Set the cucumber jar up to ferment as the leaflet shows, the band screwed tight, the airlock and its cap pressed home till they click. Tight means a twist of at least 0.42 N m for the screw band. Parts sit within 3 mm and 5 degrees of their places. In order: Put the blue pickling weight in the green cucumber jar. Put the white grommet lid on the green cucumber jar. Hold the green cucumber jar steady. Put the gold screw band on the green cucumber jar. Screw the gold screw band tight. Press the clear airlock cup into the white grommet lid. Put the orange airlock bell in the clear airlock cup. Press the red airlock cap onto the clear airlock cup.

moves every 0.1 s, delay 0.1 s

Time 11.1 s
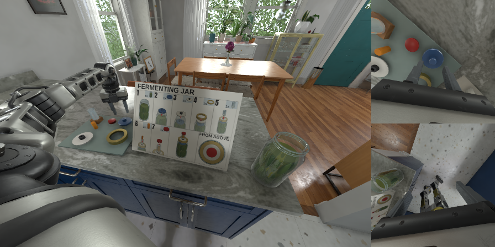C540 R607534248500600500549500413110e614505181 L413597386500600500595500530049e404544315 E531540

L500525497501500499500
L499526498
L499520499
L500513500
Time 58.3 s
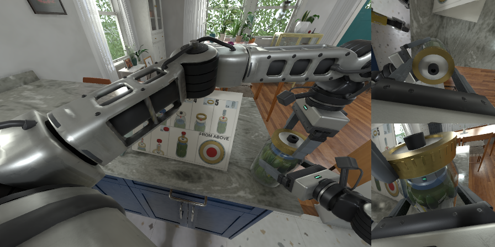C540 R575591312476534591597499526103e621546204 L576569310501600499531500595093e503520313 E531540

L497504503501548501500
R500500500 L497505503501548500500
L498505503501548500500
L498505504501547500500
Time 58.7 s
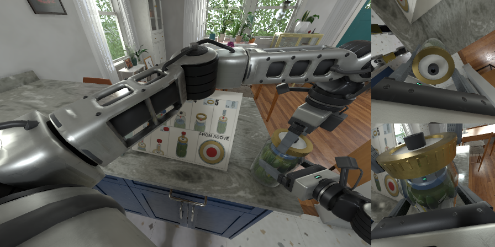C540 R575591312476534591597500526103e621546204 L576570309500600499590500544093e503521313 E531540

L498505504501547500500
L498505504501548500500
L499504504501546500500
L499504504501543500500
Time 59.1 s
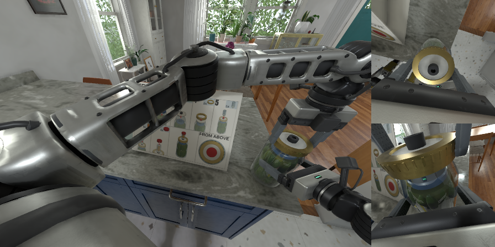C540 R575591312476534591597500526103e621546204 L575570309500600499597500475093e504521313 E531540

L499505504500537500500
L500505504500530500500
L500505504500523500500
L500505504500518500500
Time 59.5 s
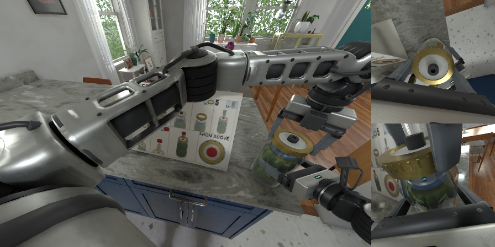C540 R575591312476534591597500526103e621546204 L575570310500600500573500431093e504522313 E531540

L500505503500513500500
L500506503500511499500
L501506503500509500500
L501505503500506500500
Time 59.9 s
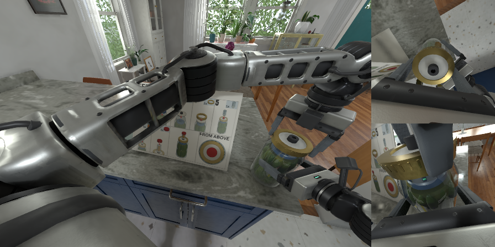C540 R575591312478534591597500524103e621546204 L575570310500600500562500421093e504522313 E531540

hold
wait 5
L500503502501501500500
L500502502501499500500
hold
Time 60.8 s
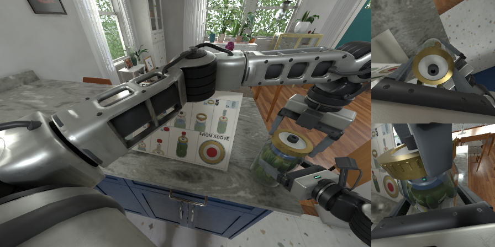C540 R575591312478534591597500524103e621546204 L575570310500600499561500421093e504522313 E531540

L500501502500500500517
hold
hold
hold
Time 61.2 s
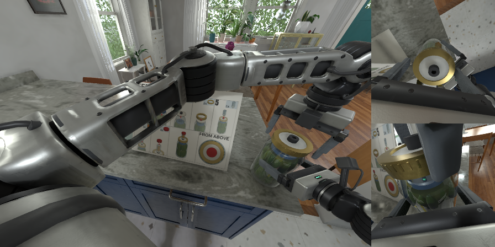C540 R575591312476534591597500525103e621546203 L575570310500600499562499421110e503522313 E531540

hold
hold
L500489500
L498477500500499500500
L489468503501498500500
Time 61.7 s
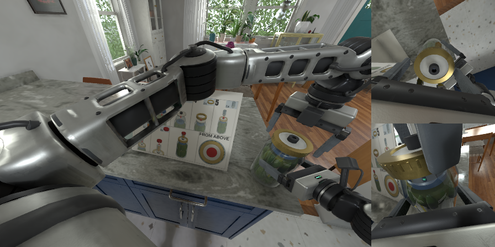C540 R575591312476534591597500525103e621546203 L575567310500600499562499421110e503521313 E531540

L478467508501497500500
L465471511500495499500
L455478514500494499500
L449485515500493500500
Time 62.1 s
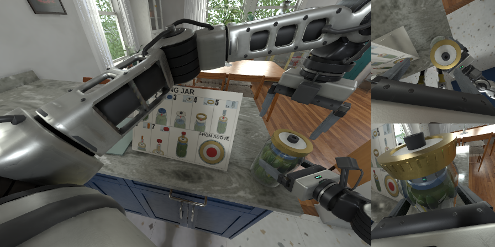C540 R575591312476534591597500525103e621546204 L566555313501600501565500424110e495515318 E531540

L448489515501492500495e449493522
L448493515501491499500e447493518
L447496515501491499491
L446499515500490500500
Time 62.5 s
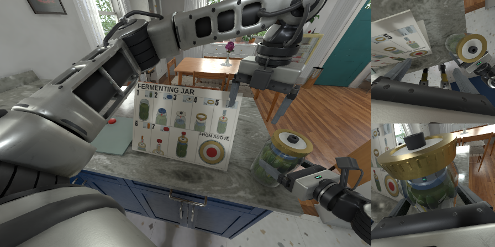C540 R575591312476534591597500526103e621546203 L541549320503600503575499434098e473512328 E531540

L446501515501490500492
L446502515501489500500
L447503515501489500492
L447504515501488500500
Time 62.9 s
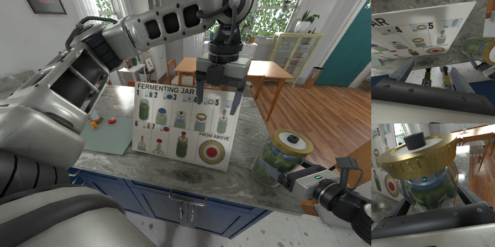C540 R575591312476534591597500526103e621546203 L518550327504600505584500446082e449514331 E531540

L447505516501488500492e446507490
L447506516502488500500
L447506516502488499493
L447506516502487500500
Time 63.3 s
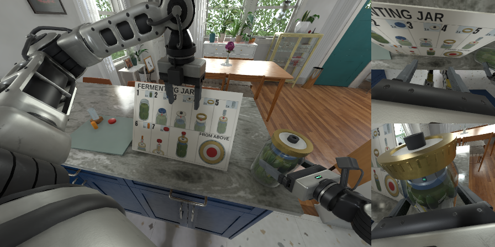C540 R575591312476534591597500526103e621546203 L495552334504600508593500462067e426517327 E531540

L447507517502487500495
L448508517502487500500
L448508517502487500496
L448508518502487500500
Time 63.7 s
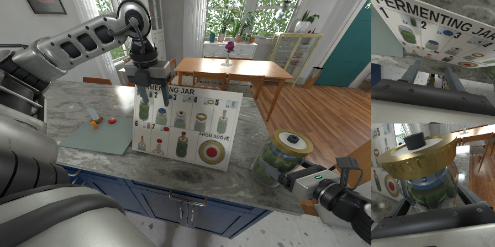C540 R575591312476534591597500526103e621546203 L472555341503599512598500481058e407524317 E531540

L448508519502487500500
L448509519502487501500
L449509519502487501500
L449509520502488500500
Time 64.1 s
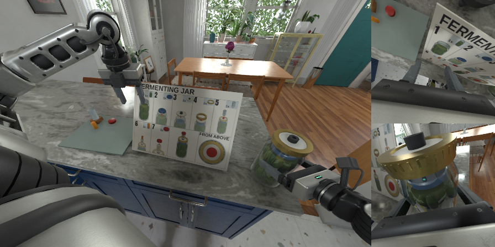C540 R575591312476534591597500526103e621546203 L449559349500599515600500501058e394529305 E531540

L449510520502488500500
L449510521502488501500
L450510522502488501500e492505485
L450510523503488501500e495505489
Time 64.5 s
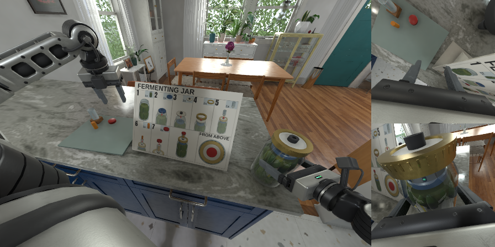C540 R575591312476534591597500526103e621546203 L427563358497598517598500519058e387532295 E531540

L450510523502489501500e497504494
L451511524502490501500e500501497
L452512525502490501500e501499501
L452512525502491501500e503498505
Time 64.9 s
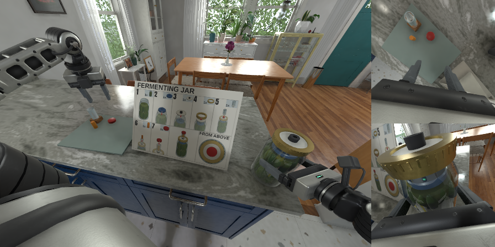C540 R575590312476534591597500526103e621545203 L408566367494598519594500533058e386533292 E531540

L454513526502491501500e506498511
L455515528502492501500
L457518528502493501500
L460523527502494501500
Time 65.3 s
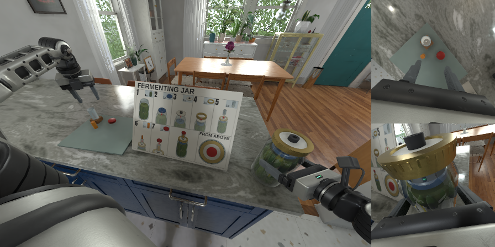C540 R575591312476534591597500526103e621545203 L387572378491598519589500545058e388532296 E531540

L467527524501495501500
L479526517501496501500
L491522509
L498513504501499501500e503499503
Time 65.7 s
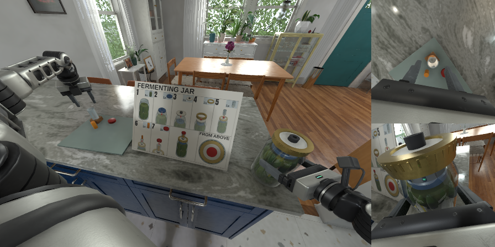C540 R575591312476534591597500526103e621545203 L372584388488597520585500553058e395532306 E531540

Le501498501
L501500501
hold
hold
hold
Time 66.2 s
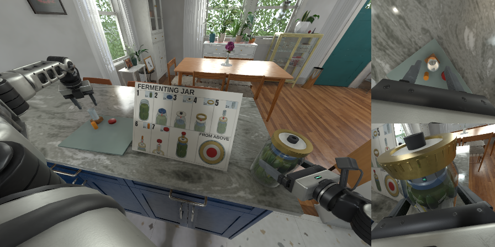C540 R575591312476534591597500526103e621546203 L371587388487597520585500553058e396533307 E531540

L501509501
L501517501
L501521501
L500521501501500500500
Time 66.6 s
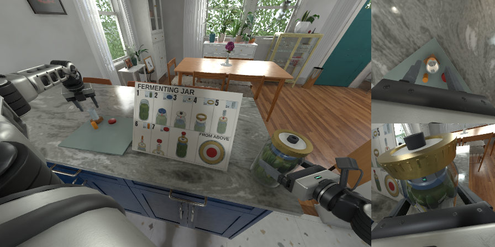C540 R575591312476534591597500526103e621546203 L372592389487597520585500553058e396533307 E531540

L500517501
L499512500
L500507500
L500504500
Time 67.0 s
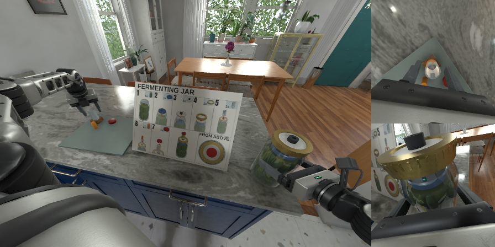C540 R575591312476534591597500526103e621546203 L372599389487597521585500553058e397535308 E531540

hold
hold
L500500500500500500460
L500500500500500500460
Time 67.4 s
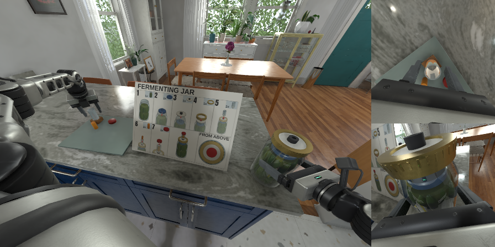C540 R575591312476534591597500526103e621546203 L372599389487597521585500553058e397535308 E531540

L500500500500500500460
L500500500500500500490
L500500500500500500490
L500500500500500500490
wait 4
L500489500
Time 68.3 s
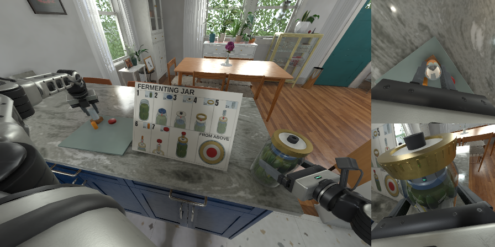C540 R575591312476534591597500526103e621546203 L372599389487597521585500553033e397535308 E531540

L501477499
L506467496500501499500
L512462491500504499500
L521461485500506500500
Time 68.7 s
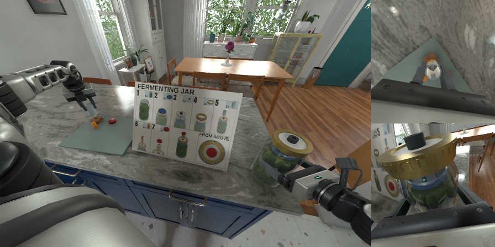C540 R575591312476534591597500526103e621546203 L374589388488597521586499552033e395533306 E531540

L531465480500507500500
L538471476499507500500
L542475475499508500500
L544479475499510499500
